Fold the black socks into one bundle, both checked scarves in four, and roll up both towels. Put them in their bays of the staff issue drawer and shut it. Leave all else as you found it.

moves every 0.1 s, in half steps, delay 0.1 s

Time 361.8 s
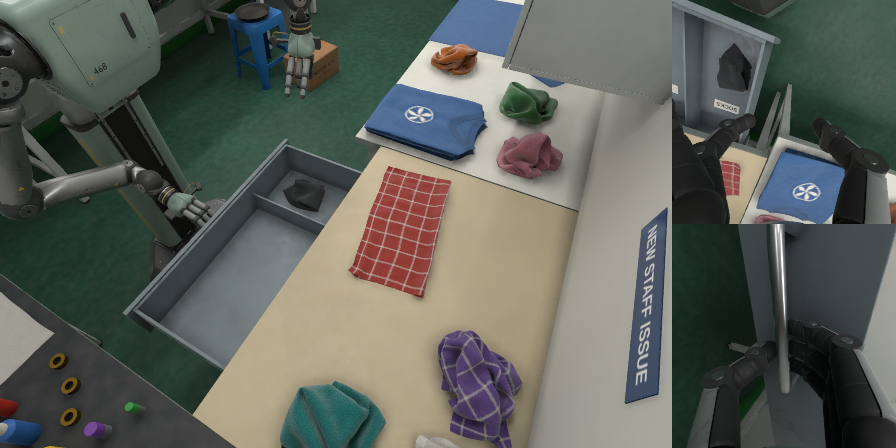C553 R392725416580542458538409481010t500484644i523512646m500511645r477510646e287670396 L469656502498600493524508597060t500539645i523397629m500462646r477397629e441573573

R499500498t500488501i500511501m500511501r500513501 L497498499502518499500
R497498499t500493501 L497498499502520499500
R488496502502498499500t500497500e483494507 L497498499500524500500
R475492508t500500501 L497496499500526500500
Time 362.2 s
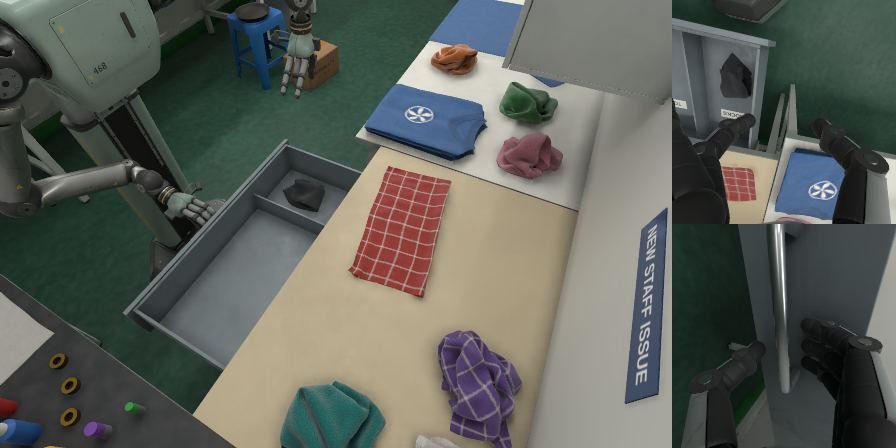C553 R392725417580542458538409481038t500470645i523526647m500526646r477526646e286669397 L469656502497600494539507592060t500539645i523397629m500462646r477397629e442573572

R470488511500500500500t500501500 L497496499500528500500
R473484509e472490512 L497498499500530500500
R484478508501498502500e468488512 L498498496500532500500
R494470505502496504500e476488501 L499498494500534500500
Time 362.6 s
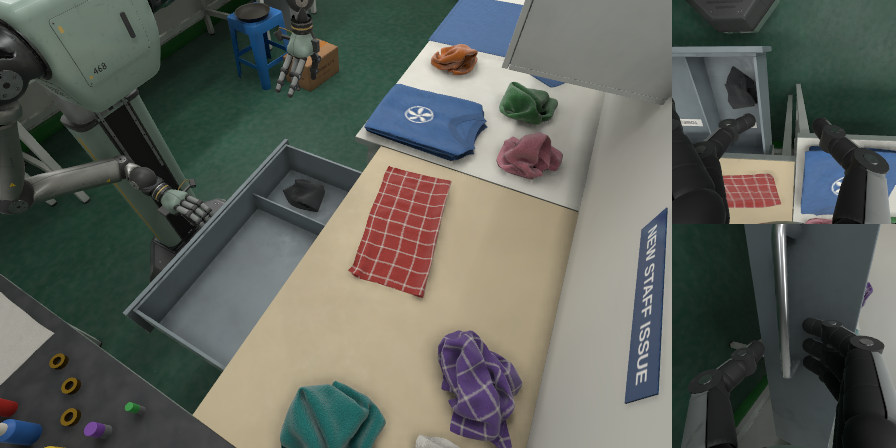C553 R387723418581542459538409481039t500470645i523527647m500527646r477528647e280667399 L469656502496600494557507582060t500539645i523397629m500462646r477397629e442572571

R499462503502496504500 L500498491500534500500
R503454501502496504500 L500498491500534500500
R501448502502496504500 L501498488500534500500
R501446502502496504500 L502498486500532500500
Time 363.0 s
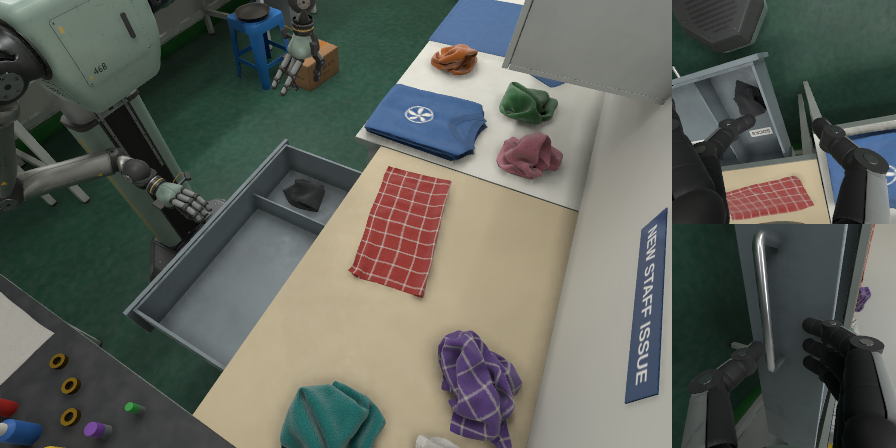C553 R387715419580546462541411481039t500470645i523527647m500527646r477528647e276665398 L470656500494600496576507564060t500539645i523397629m500462646r477397629e444571569

R502446504e485492506 L502498483500532500500e510484477
R504448503501496502500e479490516 L502498483500534500500
R503454501502496504500e481490512 L502496483500534500500
R502460499502496504500t500499500i500502500m500502500r500502500 L504498482500534500500
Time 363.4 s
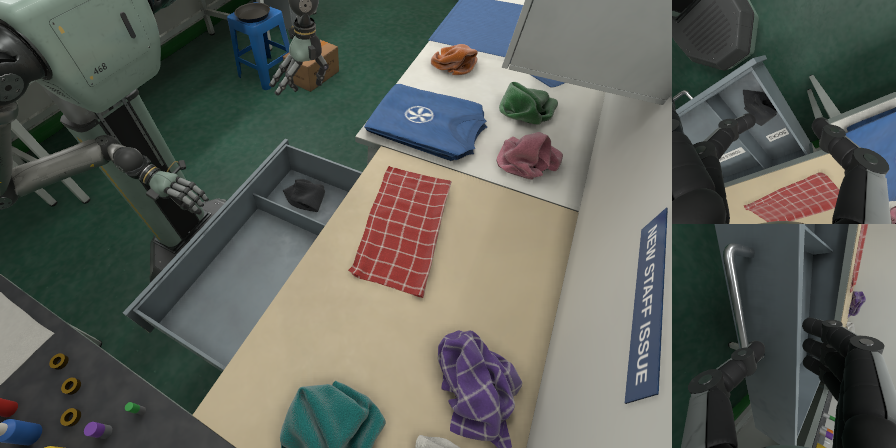C553 R387704420580548464544412481039t500470645i523527647m500527646r477528647e273663399 L471656497493600497590507543060t500539645i523397629m500462646r477397629e446569564

R503470496501492506500t500495500i500505500m500505500r500505500 L506498481502532499500
R508474494501486511500t500492500i500508500m500509500r500508500 L506498481502532499500
R514476488502482512500t500491500i500509500m500509500r500509500 L508500480502532499500
R521480484502482512500 L511500478501532497500
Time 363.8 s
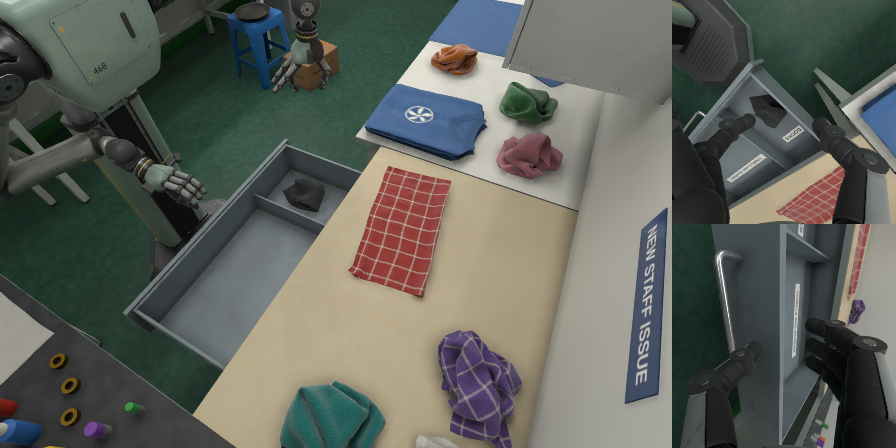C553 R389697419579554470551416483047t500467645i523531647m500532647r477532647e272662397 L472656493493600500598507519060t500539645i523397629m500462646r477397629e449566558

R527480479502482512500 L515502476501534497500
R531480477502482512500 L517502476502534499500
R534482473500482513500 L517502476504532498500
R537484472502484512500 L517502473504532498500e511484456
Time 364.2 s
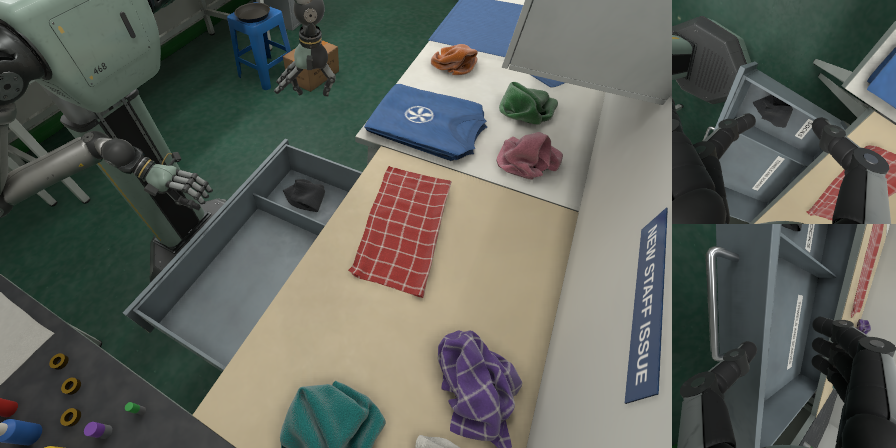C553 R395693415577561482561421489059t500461645i523538647m500538646r477538647e277662388 L476657488494600503600506493060t500539645i523397629m500462646r477397629e452565551

R542484472502484512500 L517504473502532499500
R545482470501484511500 L519504472502532499500
R535484477500486509500e553444382 L515504481502524499500
R520490483499492507500e545438395 L510500486501516497500
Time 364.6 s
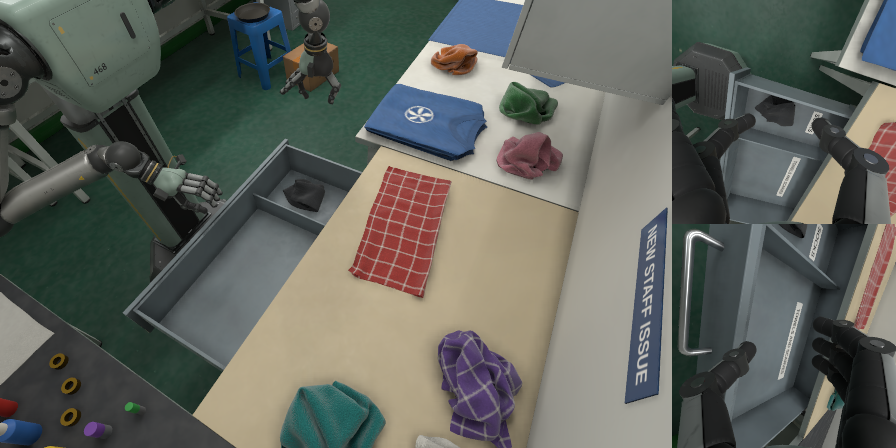C553 R404690410573568492568427497059t500461645i523538647m500538646r477538647e288659371 L480658482496600506595506470060t500539645i523397629m500462646r477397629e454562541

R515492490500494504500e540446421 L506500490499514498500
R518492495502492504500e539454437 L506500490500514500500
R514496488500494504500e543462448 L506502490502512499500
R515498485501492506500e551472460 L509502486502514499500
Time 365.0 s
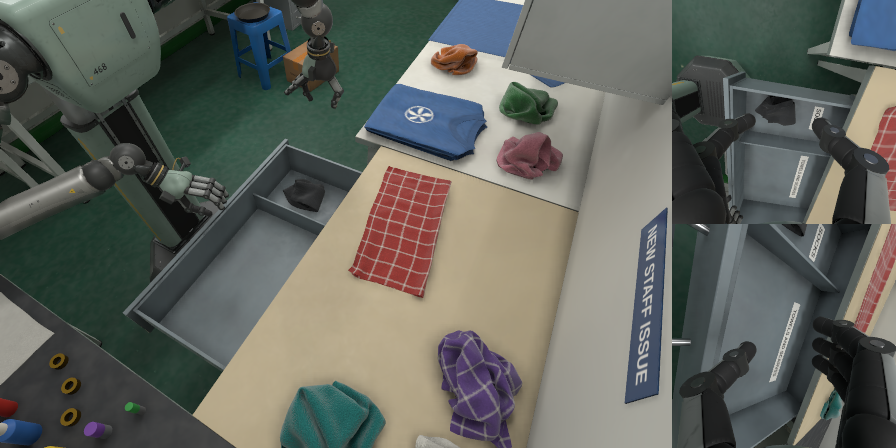C553 R410688407570571497571430502059t500461645i523538647m500538646r477538647e297648353 L483659479497600507591505458060t500539645i523397629m500462646r477397629e455562537

R519496484503490505500e558480472 L510502486500518500500
R521494480502492508500e566486475 L510502486500518500500
R524494481503490510500e570486479 L512502485501520497500
R534490478502486512500e574486482 L516502478501526497500
